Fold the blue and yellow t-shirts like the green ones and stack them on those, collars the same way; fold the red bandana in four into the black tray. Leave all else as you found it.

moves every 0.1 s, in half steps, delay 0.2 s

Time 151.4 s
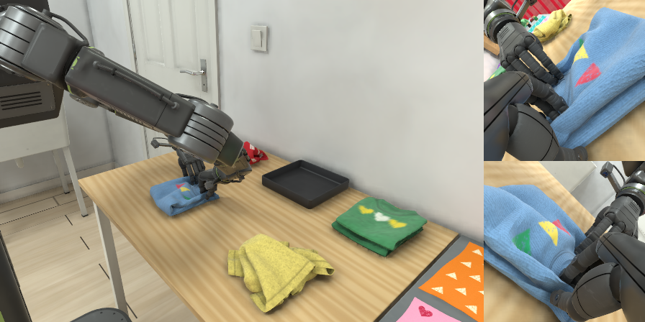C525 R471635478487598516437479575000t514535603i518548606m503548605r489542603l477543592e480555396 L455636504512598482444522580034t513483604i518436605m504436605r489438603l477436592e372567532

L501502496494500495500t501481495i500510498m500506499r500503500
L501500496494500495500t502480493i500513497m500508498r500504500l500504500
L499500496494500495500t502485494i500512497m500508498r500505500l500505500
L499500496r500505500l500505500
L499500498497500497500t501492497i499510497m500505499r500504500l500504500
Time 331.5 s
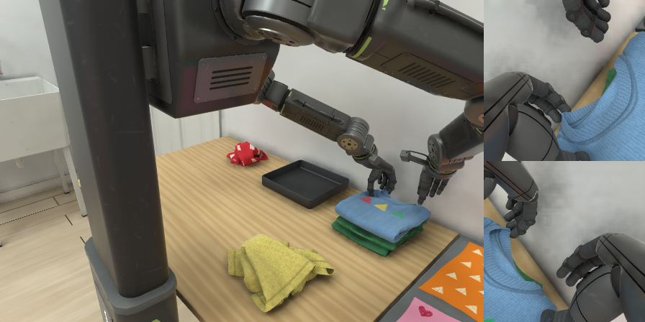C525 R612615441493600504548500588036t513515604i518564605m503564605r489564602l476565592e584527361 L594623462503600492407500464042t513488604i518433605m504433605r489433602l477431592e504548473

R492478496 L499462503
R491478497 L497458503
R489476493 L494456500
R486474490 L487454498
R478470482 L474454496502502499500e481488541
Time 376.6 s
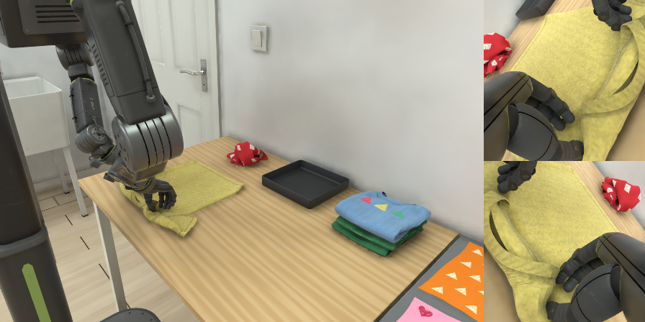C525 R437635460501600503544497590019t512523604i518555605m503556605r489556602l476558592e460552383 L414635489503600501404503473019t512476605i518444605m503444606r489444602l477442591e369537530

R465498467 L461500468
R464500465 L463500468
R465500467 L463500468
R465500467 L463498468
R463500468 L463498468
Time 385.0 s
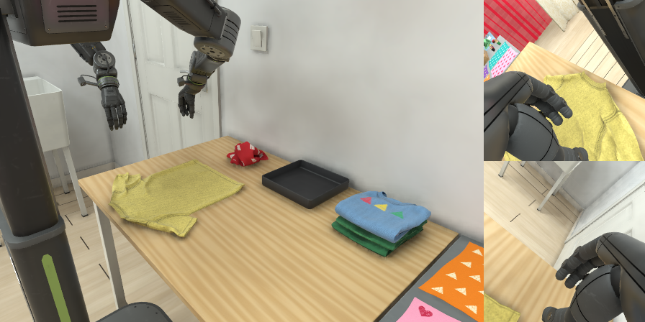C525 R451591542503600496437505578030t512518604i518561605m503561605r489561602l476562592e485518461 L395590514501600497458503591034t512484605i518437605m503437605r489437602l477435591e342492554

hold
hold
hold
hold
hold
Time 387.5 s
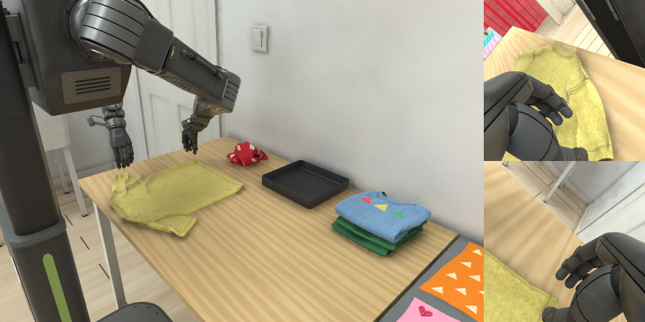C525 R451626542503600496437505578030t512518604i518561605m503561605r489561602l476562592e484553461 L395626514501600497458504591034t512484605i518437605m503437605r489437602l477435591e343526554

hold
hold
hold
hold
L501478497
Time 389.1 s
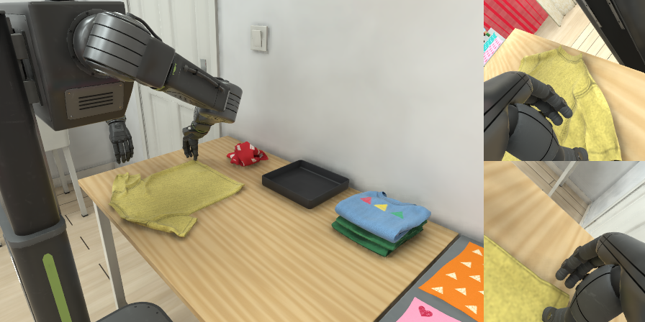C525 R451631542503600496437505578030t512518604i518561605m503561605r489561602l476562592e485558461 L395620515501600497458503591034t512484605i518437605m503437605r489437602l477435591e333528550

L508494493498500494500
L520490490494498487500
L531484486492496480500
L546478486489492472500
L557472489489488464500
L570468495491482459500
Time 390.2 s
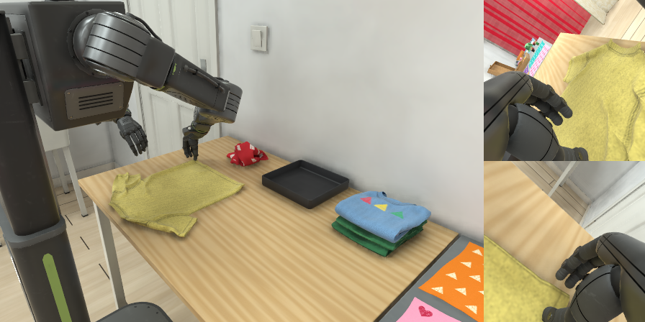C525 R451631542503600496437505578030t512518604i518561605m503561605r489561602l476562592e485558461 L412612513534594491452526584034t512484605i518437605m503437605r489436602l477435591e333529550

L537502579530454489500
L515518581533458505500
L491532574533464519500e494506494
L471542561530474530500e494506495
L447550539524486545500e494504495
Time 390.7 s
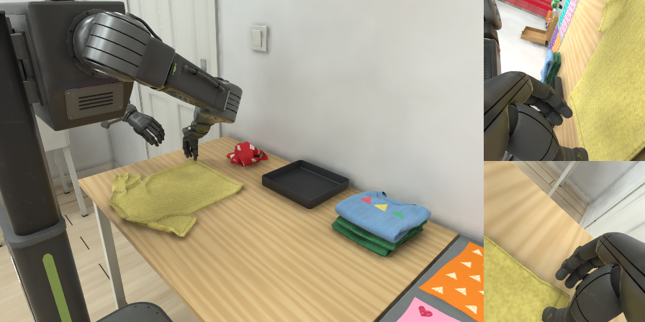C525 R451631542503600496437505578030t512518604i518561605m503561605r489561602l476562592e485558461 L423611527547587516434523571034t512484605i518437605m503437605r489436602l477435591e332530549

L429552516514498552500e496504495
L421546489503512556500e494502495
L420536466491522551500e494502495
L425524448481530546500e494504495
L434512437474536537500e497502499
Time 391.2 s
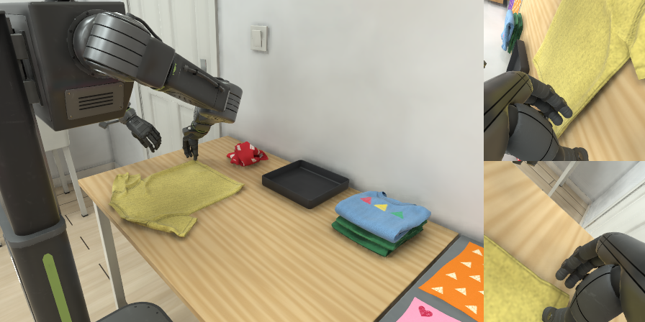C525 R451631542503600496437505578030t512518604i518561605m503561605r489561602l476562592e485558461 L413620536522592534425494566034t512484605i518437605m503437605r489436602l477435591e331531548

L443500430469538528500e497504497
L455490428466536519500e497504497
L464484432464532513500
L473480441466528506500
L481480452471522503500
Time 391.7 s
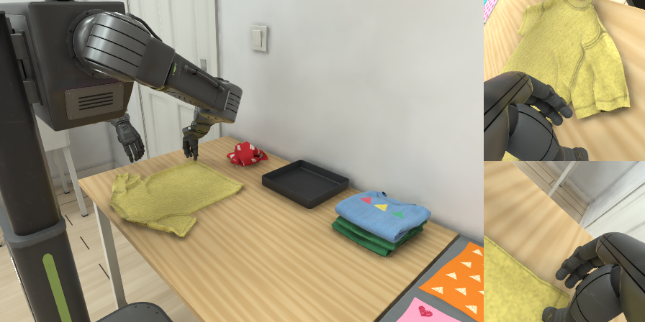C525 R451631542503600496437505578030t512518604i518561605m503561605r489561602l476562592e485558461 L399623525503599516444488582034t512484605i518437605m503437605r489436602l477435591e330531547

L489482464479516500500
L493488477485510500500
L496492487
hold
hold
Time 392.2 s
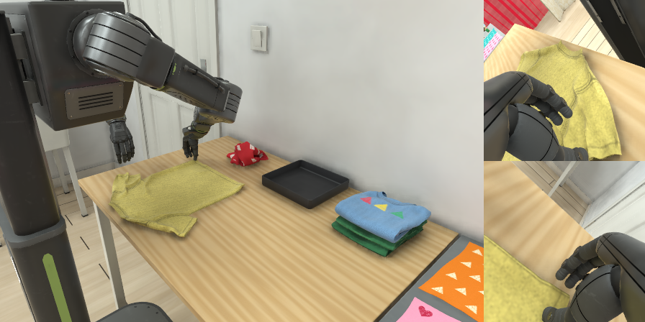C525 R451631542503600496437505578030t512518604i518561605m503561605r489561602l476562592e485558461 L395620515501600498457502590034t512484605i518437605m503437605r489436602l477435591e330531547

hold
R497502499 L501524497
R497508499e487512500 L501548496502500499500
R496512501e483518499 L501566496
R496514501e481520500 L499570496
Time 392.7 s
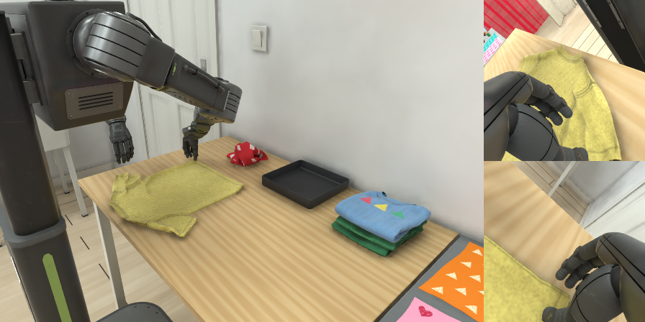C525 R451631542503600496437505578030t512518604i518561605m503561605r489561602l476562592e485558461 L395621515501600496458504591034t512484605i518437605m503437605r489436602l477435591e330532547

R496514499e484516501 L501558497
R497512499e484512501 L499542498
R499514496 L499530498
R499514496 L499524498
R499514498 L501520497
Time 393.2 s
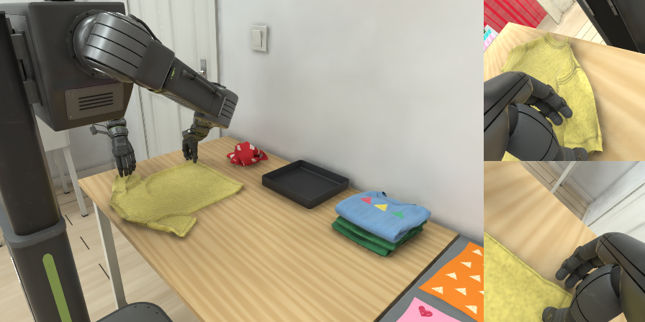C525 R451634543503600496437505578030t512518604i518561605m503561605r489561602l476562592e482561461 L395633515501600497458503591034t512484605i518437605m503437605r489436602l477435591e333540547

R499514498t501502500i500498500m500498500r500498500l501499500 L501518497t500499500i500502500m500502500r500502500l500502500
R501510496t501505500i500497500r500494500l501495500 L501512496t500494499m500501500r500506500l500506500
Rt500501500i500498500m500498500r500497500l500497500 L500508494t501489498i500505499m500502500
R502500493t500503500i500498500r500495500l500495500 Lt501482495i500509498m500504499r500505500
R504500492t501511498i500493499m500496499r500496500l500496500 L502500493t502479493i500511497m500506498l500502500
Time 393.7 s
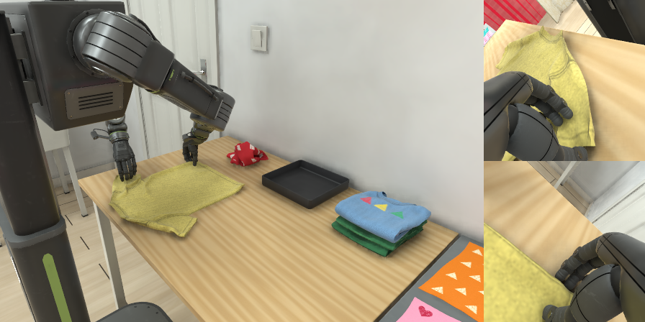C525 R451637543503600496437505578026t513521604i518559605m503559605r489558602l477560592e480563461 L395637515502600497458503591030t513481604i518439605m503438605r489440602l477439591e334543547

R504500492t502519494i499489497m500494498 L502500493i500510498m500506499r500502500l500502500
R505500494t502520493i499488497m500493498r500497500l500497500 L504500492t501490497r500503500l500503500
R503500495t501515495i500491498m500494499r500497500l500497500 Li499506499m500504500r500503500l500504500
R502498493r500497500l500497500 L502498493t500494499r500504500l500504500
R504498492i500494499m500497500r500497500l500497500 L502498493t500493498i499508498m500504500r500504500l500504500
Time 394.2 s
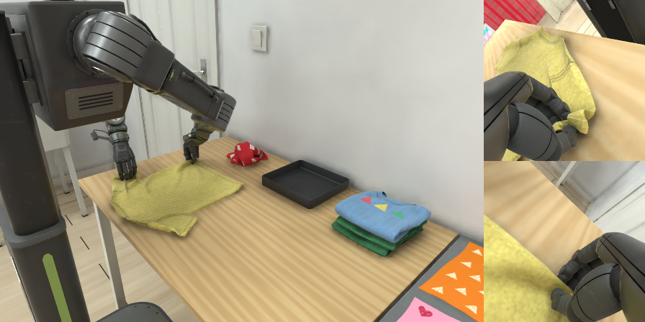C525 R451637542503600496437505578002t514537600i517550603m503553603r489553602l477554592e481563460 L396637514502600497458503591003t514462599i518448604m503444604r489445602l477443591e335544547

R504498492t501508497i499492497m500496499r500496500l500496500 L502500493
R504500492t501509496i499491497m500495499 L504500492t501492497i500509497m501504499r500503500l500503500
Ri500490497r500497500l500497500 L502500493i500510497
R502500493t501510496i500490497 L502500493t501491496m500504499r500502500
R502500493m501496499 L502500493
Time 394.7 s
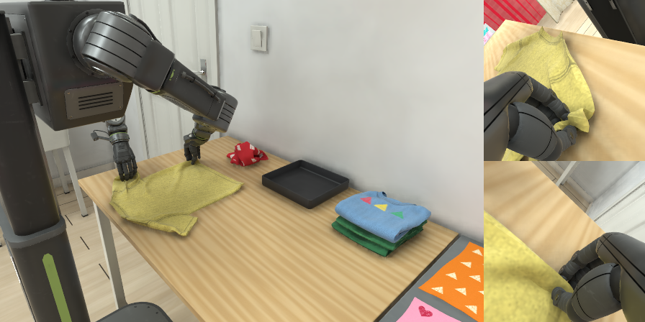C525 R452637541503600496437505578000t514538600i517550604m503550604r489548603l477549592e482563459 L396637513501600497458503591001t514461600i517448604m503447604r489450602l477448591e335544547

R504500492i499489496m501495498r500498500l500499500 L501500491l500501500
R504500492t501511495l500498500 L503500491i500511497r500501500
R504500492 Lt501490496
R504500492m500495498 L504500492m501504499l500501500
Li499511496r500501500
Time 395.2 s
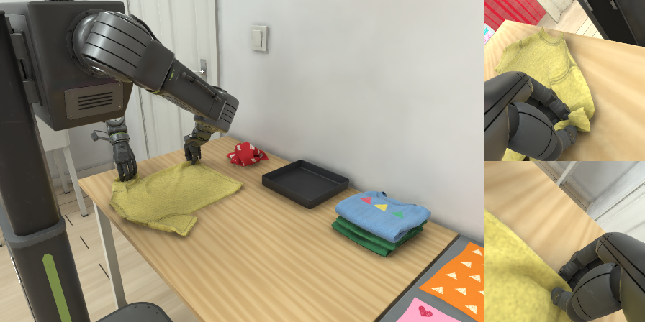C525 R452637540503600496437505578000t514538601i517550605m504549604r489545603l477547592e482563459 L397637512501600497458503591001t514462600i518448605m503448604r489451602l477450591e335545547

Rt501512495 Lt501489495m501504499l500502500
Li499512496r500501500
Lt501488495m500504498r500501500
Ri500488496
Rr500499500
Rm500494498 Lm500504499r500501500
hold
Rl500499500
Ri499487496 Lm500505498
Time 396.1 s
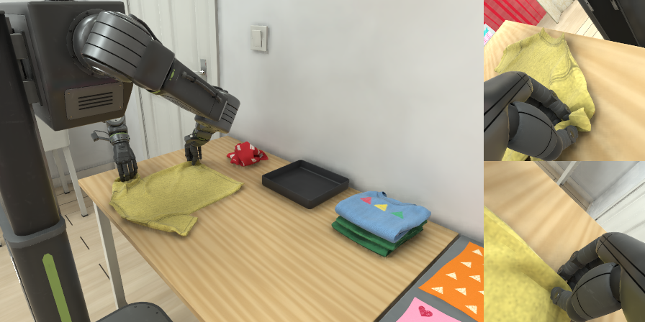C525 R453637540503600496437505578000t514538601i518550605m503548605r489544603l477546592e483563458 L397637511501600497458503591000t514462601i517448605m503449605r489454602l477452591e335545547

Rt501513494
Rr500499500
Rm501494498l500499500 Ll500501500
Rt501514494i498487495
hold
Rm500494497r500499500
Rt501515494
hold
R503498497502500499500t501515493i500486495 L503492495503500501500
R505492494505500503500m501493497l500499500 L506478492505496503500
R506488492508500506500 L510464486508494506500i500513495
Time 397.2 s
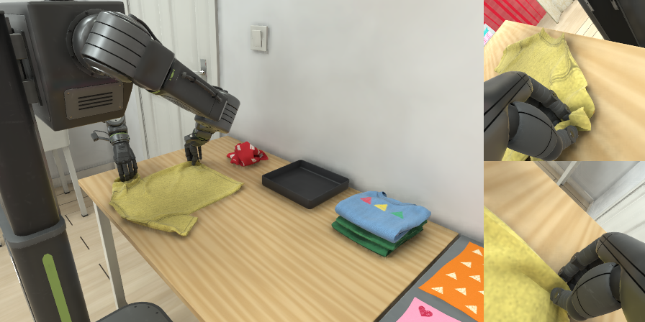C525 R453637540503600496437505578000t514537602i517550606m503548605r489542603l476544592e483563458 L397637511501600497458503591000t514462601i517448605m503450605r489454602l477453591e335545547

R507482489509498508500r500499500 L516452483511492507500t501487494
R509480487512498511500 L520442475511492509500
R509478487514498512500 L524436470514492512500
R512478486517498516500 L530432461517492514500r500501500
R514480483518498517500 L536432455519490515500
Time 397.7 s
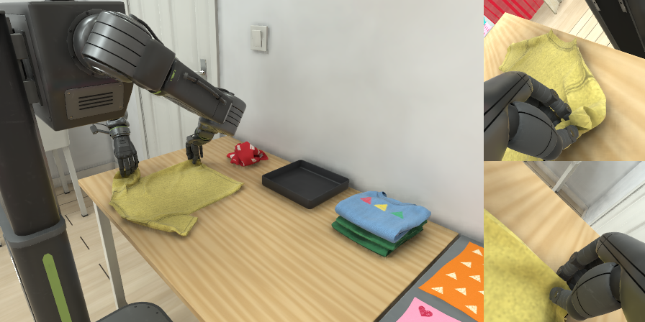C525 R454635539499600500437499577000t515537602i519550606m503547605r489542603l476544592e487564455 L399630509498600502455497589000t515462601i519448605m503450604r489454602l477453591e335543547

R514482483520498519500i498485494 L541436450519490515500
R515484481520498519500 L546444446521488514500
R515488481520498519500 L549456443521488514500
R517490480520500519500t501515493 L553470442521486514500
R515494481520500519500 L553482440521486514500e601596490
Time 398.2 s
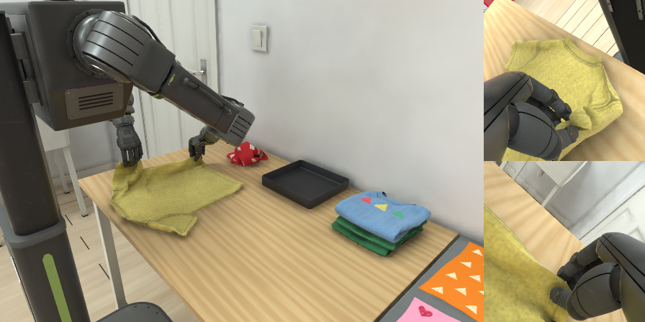C525 R456631536487598514437481575000t514537602i518550606m503547605r489541603l476543592e491567446 L406617500486598515450480585000t515462602i519449605m503450604r489455602l477453591e339547548

R515498481518500517500 L552490438519488513500e613588488
R515500481517498514500 L551500436518490511500e633564497
R515502481517496514500 L551510436518490509500e654532509
R516504483514496510500 L549520441515492508500e654510511
R516506483511498509500 L544528447513494507500e637506502
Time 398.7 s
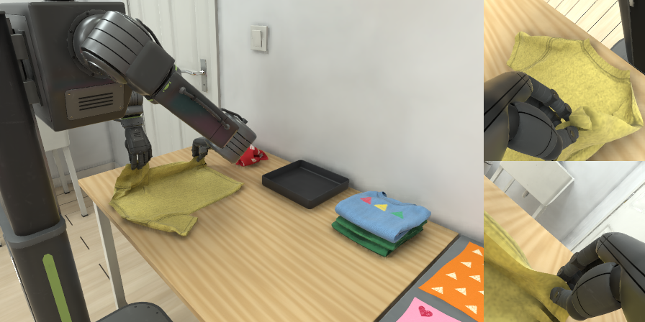C525 R459630533476594526439465571000t514538602i518550606m503548606r489541603l476543592e491573438 L416614489476594526446465577000t515462602i519449605m503450604r489455602l477453591e359565546

R512506486508498506500 L540536452510494505500e612508490
R509506487508498504500 L534540454508494504500e595510483
R507506487 L531544459504494501500e580506481
R507508489 L526546463e568502483
R506508492 L524548470502496499500e558500484
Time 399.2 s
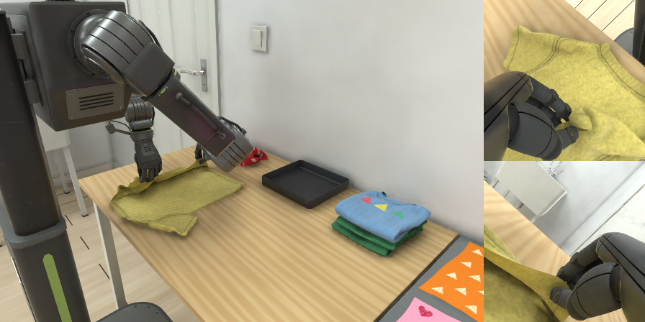C525 R461631531471590531440457567000t515538602i518550606m503548606r489541603l476543592e490577433 L423620480471590532444457571000t515462602i519449605m503450604r489455602l477453591e385567546

R504508492 L521548473e552498486
R503506495 L515538481501498497500e541496489
L509524487
hold
hold
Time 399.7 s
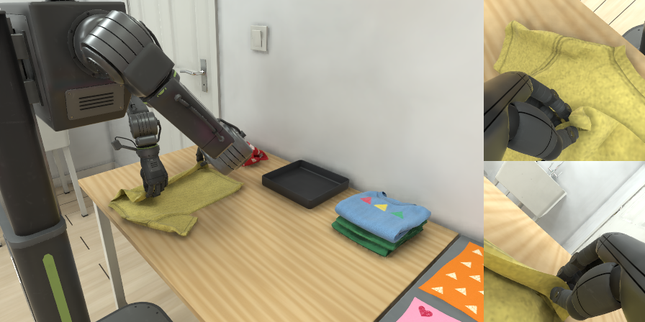C525 R462633529471590533440456567000t515538602i518550606m503547605r489541603l476543592e489578432 L428629474470590533443456569000t515462602i519449605m503450604r489455602l477453591e397568542

hold
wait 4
R498500501
hold
hold
R499498498
